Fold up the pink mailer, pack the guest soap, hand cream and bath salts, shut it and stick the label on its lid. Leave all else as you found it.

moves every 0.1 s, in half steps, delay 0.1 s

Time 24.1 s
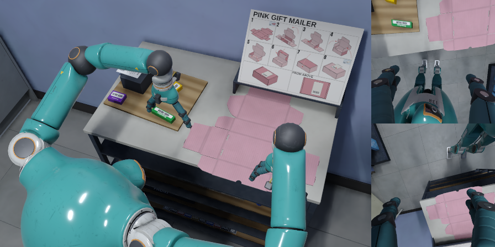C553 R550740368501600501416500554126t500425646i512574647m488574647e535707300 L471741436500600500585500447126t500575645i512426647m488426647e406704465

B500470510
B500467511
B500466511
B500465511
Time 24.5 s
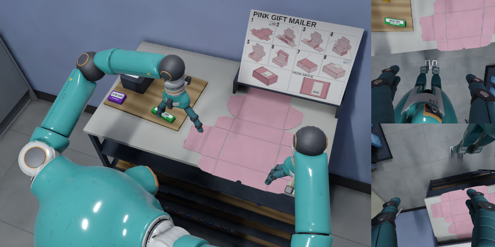C553 R562740365500600501414500551126t500425646i512574647m488574647e549707296 L481741431500600500587500450126t500575645i512426647m488426647e415704457

B500463512
B499462513
B499462512
B500462512
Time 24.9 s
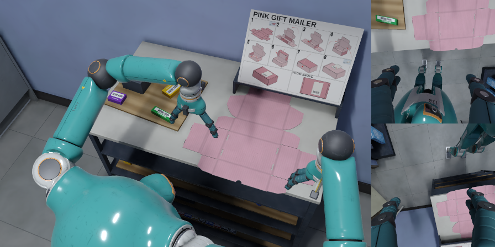C553 R576740362500600501412500548126t500425646i512574647m488574647e565707292 L492741424500600500588500453126t500575645i512426647m488426647e425704448

B500461513
B500462513
B500462512
B500463512
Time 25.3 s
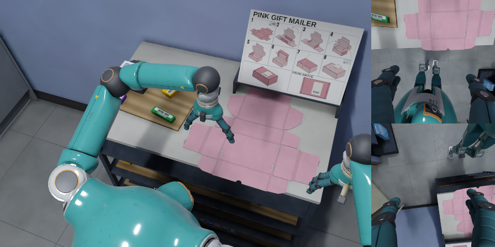C553 R590740359500600501410500544126t500425646i512574647m488574647e582707289 L504741418500600500590500457126t500575645i512426647m488426647e436704440

B500464512
B500466511
B499467511
B499469510
